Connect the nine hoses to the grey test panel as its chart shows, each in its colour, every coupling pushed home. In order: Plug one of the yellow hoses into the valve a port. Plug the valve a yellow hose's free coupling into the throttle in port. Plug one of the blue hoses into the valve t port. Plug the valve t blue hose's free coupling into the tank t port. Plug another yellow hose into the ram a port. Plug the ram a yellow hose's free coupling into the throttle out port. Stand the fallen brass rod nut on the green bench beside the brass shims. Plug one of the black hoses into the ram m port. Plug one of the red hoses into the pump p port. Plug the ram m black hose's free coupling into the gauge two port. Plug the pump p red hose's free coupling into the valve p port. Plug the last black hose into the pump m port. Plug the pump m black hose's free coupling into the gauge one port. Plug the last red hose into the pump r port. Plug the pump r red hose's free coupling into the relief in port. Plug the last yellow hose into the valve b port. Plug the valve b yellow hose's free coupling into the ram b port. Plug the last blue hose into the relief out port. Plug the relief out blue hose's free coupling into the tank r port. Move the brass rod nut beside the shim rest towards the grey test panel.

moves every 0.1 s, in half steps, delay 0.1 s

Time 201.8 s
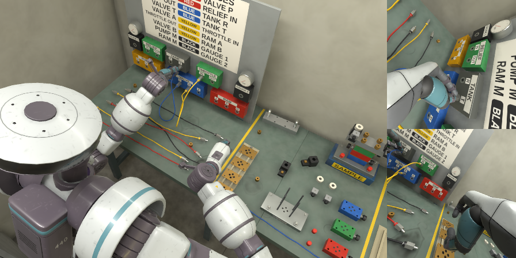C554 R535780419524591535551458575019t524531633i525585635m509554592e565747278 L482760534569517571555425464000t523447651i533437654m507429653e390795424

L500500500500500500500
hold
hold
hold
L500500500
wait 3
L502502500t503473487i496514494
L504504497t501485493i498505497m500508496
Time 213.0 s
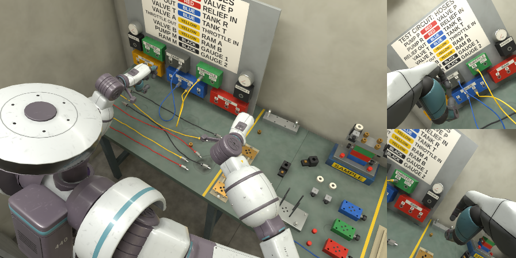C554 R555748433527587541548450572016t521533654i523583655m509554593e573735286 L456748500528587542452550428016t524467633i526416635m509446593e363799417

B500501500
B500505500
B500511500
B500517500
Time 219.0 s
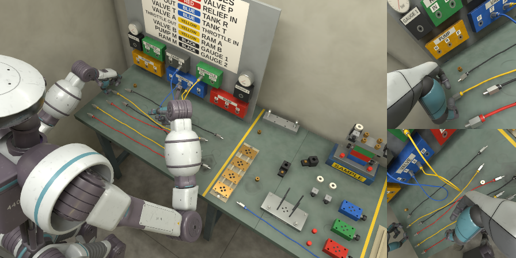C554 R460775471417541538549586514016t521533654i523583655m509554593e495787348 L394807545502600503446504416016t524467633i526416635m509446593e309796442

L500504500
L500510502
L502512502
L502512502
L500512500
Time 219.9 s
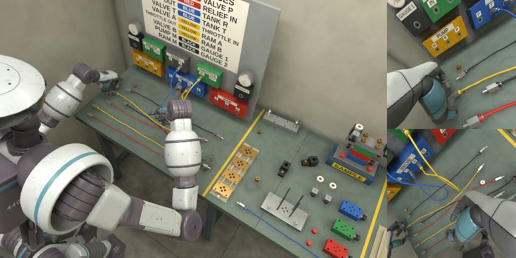C554 R460775471417541538549586514016t521533654i523583655m509554593e495787348 L394811545502600503445504416016t524467633i526416635m509446593e309797440

L502512500
L502510500
L500512500
L500510500
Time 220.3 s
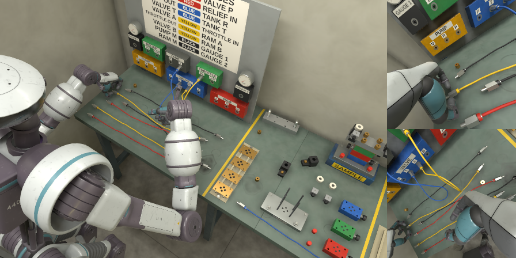C554 R460775471417541538549586514016t521533654i523583655m509554593e495787348 L394814545502600503446504416016t524467633i526416635m509446593e309797439

L500510500
L500512500
L500512500
L500512500
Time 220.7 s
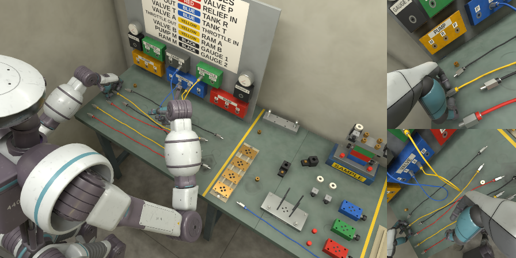C554 R460775471417541538549586514016t521533654i523583655m509554593e495787348 L394816545502600503445504416016t524467633i526416635m509446593e309797439

L500500500t500500501
hold
hold
hold
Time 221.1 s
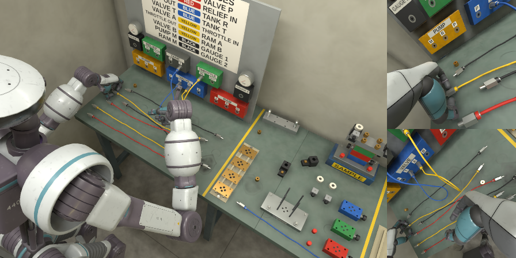C554 R460775471417541538549586514016t521533654i523583655m509554593e495787348 L394816545502600503445504416016t524467633i526416635m509446593e309797438

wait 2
Lt500499500i500502500
Lt500496500i500504500
Li500504500
Li501504500
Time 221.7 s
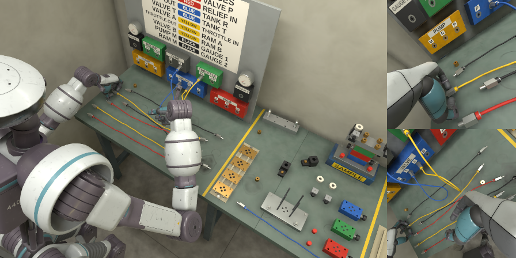C554 R460775471417541538549586514016t521533654i523583655m509554593e495787348 L394816545502600503446504416014t524466633i526418635m509446593e309797438

Lt500498500i501504500
Li501504500
Lt500498500i500504500
Lt500498500i500504500
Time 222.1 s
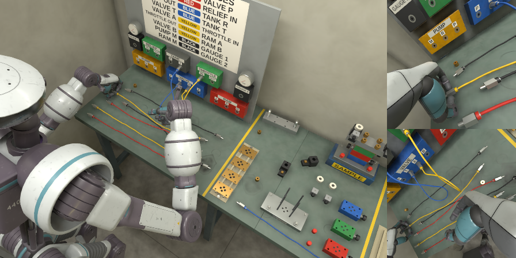C554 R460775471417541538549586514016t521533654i523583655m509554593e495787348 L394816545502600503445504416007t524462633i527424635m509446593e309797438

Lt500497500i500504500
Lt500500499i500501500
Lt500496498i501504498m500500497
Lt501492496i502507496m500501496
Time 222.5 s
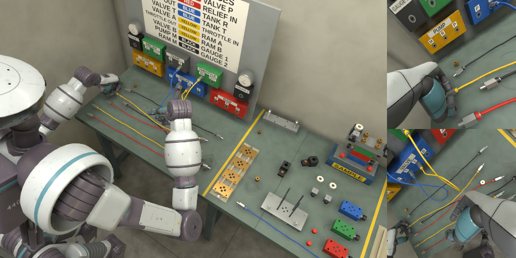C554 R460775471417541538549586514016t521533654i523583655m509554593e495787348 L394816545502600503446504416005t524461633i527426635m509446593e309797438

Lt501491496i502508495m500501496
Lt501490497i501509496m500500496
Lm500500496
Lm500500496
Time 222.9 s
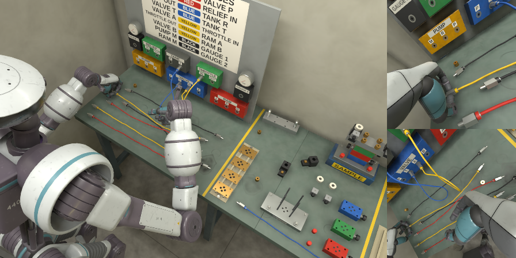C554 R460775471417541538549586514016t521533654i523583655m509554593e495787348 L394816545502600503445504416002t524459632i527427634m509446588e309797438

Lm500500496
Lt501492497i501508497m500500496
Lt501495498i501505498m500500497
L500500502t501498499i500502499m500499499
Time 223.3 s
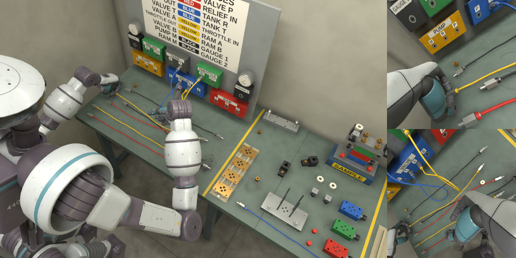C554 R460775471417541538549586514016t521533654i523583655m509554593e495787348 L394816545502600503446504416002t524459633i527428634m509446582e309797438

L500488502i500502500m500499502
L500470500
L500452498t500497499i500503499m500500503
L499446492502504498500t501496499i501504498
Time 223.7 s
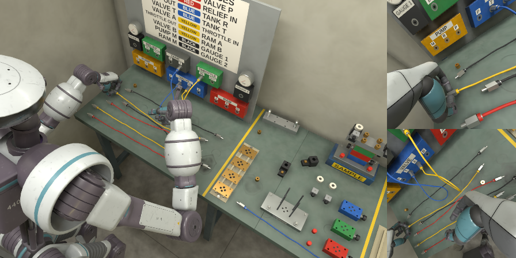C554 R460775471417541538549586514016t521533654i523583655m509554593e495787348 L394813545502600503446504416002t525459632i527428635m509445583e309797440

L497462478507512493500t501495499i501505498
L496482462510518486500
L509488444512520484500t500494498i501506497m500500499
L528482435514520484500i501507497m500500498
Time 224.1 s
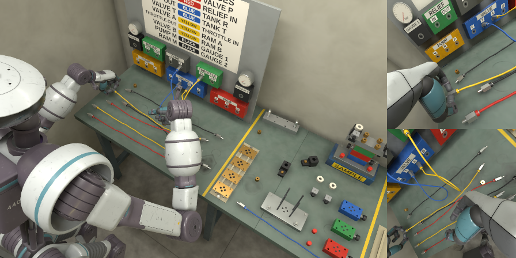C554 R460775471417541538549586514016t521533654i523583655m509554593e495787348 L394805540509599508438512422001t525458633i527428635m509445585e304796438

L542480431512518486500t500493497
L550480431510516486500t501492497i502508496m500500498
L552478433510516488500e504512461
L552476435508516489500t501491496i502509495m500499498e508512464
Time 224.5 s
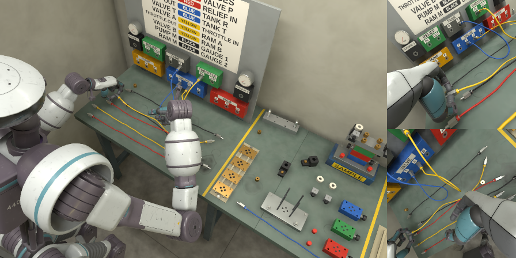C554 R460775471417541538549586514016t521533654i523583655m509554593e495787348 L404800526521597516431526433001t525458633i527428636m509445583e300798427

L552478435508514489500e507512468
L552478435508514489500t500491496i501510494m500499498e505510471
L552478435508516489500e507510470
R498500502 L552474435508516487500e508508472
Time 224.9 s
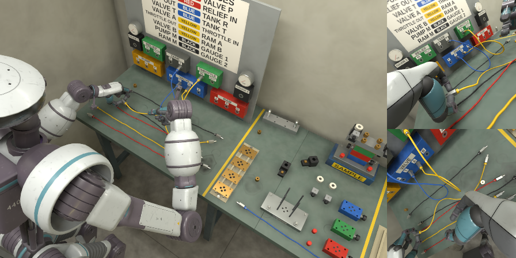C554 R460775471417541538549586514016t521533654i523583655m509554593e495787348 L416795512530593520426536443001t525458633i527428636m509444581e302801420

R485508508 L552478435508514489500
R468514517 L552478435508514489500t501490496i502511494m500500499
R450522528 L553478437508514489500
R441528534 L549478439508514489500
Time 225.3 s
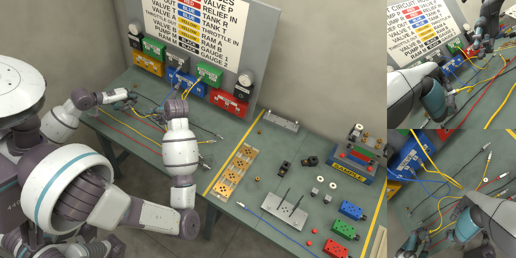C554 R456776473417541537549586515016t521533654i523583655m509554593e493788349 L427790500538590522424544452002t525458633i527428636m509444580e304803414

R448524531 L540482449507512491500
R465516522500502500500 L530486463505510491500
R482508511 L517492479
hold
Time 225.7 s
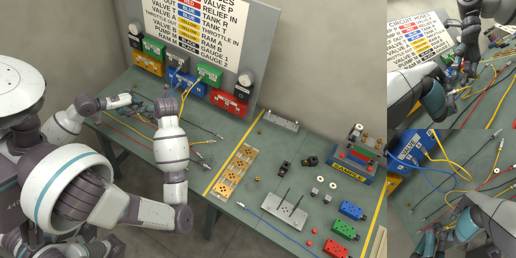C554 R446781479417541538549586514016t521533654i523583655m509554593e487791355 L436786489546586523424552461001t525458633i527428636m509444579e306804411

hold
hold
hold
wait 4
R496506503506496501500
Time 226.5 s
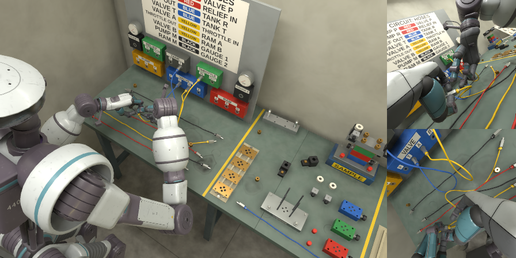C554 R445781479417541538549586514016t521533654i523583655m509554593e487791355 L437786488547585523424552462001t525458633i527428636m509444579e306804411

R493512505511492504500
R487516506515488506500
R483516509515488506500
R477516510511492504500
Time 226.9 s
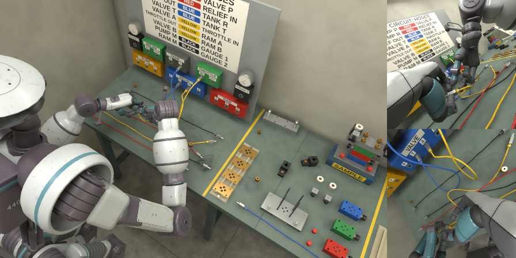C554 R443783480414536536546586522016t521533654i523583655m509554593e485792352 L437786488547585523424552462001t525458633i527428636m509444579e306804411

R474512512
R481508507
hold
hold
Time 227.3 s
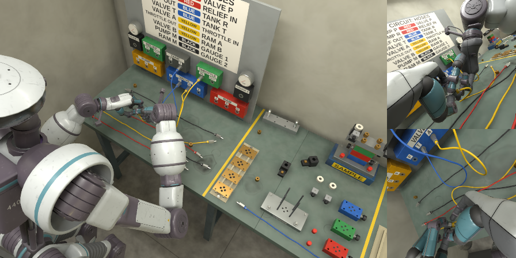C554 R438786482412533534543586528016t521533654i523583655m509554593e482794352 L437786488547585523424552462001t525458633i527428636m509444579e306804411

R500500500
Rt500504500i500499500
Rt500507500i500496500
Rt500507500
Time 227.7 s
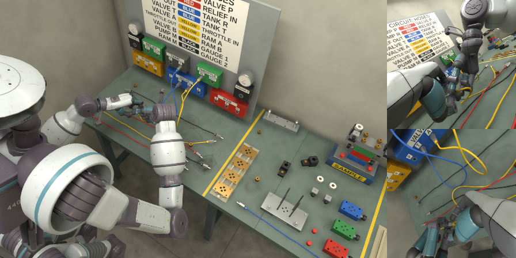C554 R438786482412533535543586528016t521533654i523583655m509554593e482794352 L437786488547585523424552462001t525458633i527428636m509444579e306804411

Rt500506499i500496500
Rt500505499i500496500
Rt500505500i500496500
Ri500495500
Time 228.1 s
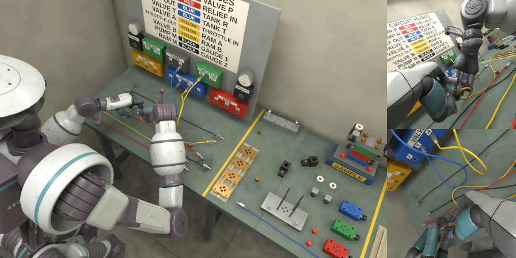C554 R438786482412533535543586528005t521540653i523578655m509554593e482794352 L437786488547585523424552462001t525458633i527428636m509444579e306804411

Rt500499500i500495500
Rt501505499i501496499
Rt501515496i502487496m500500497
Rt502524492i503480492m500499496
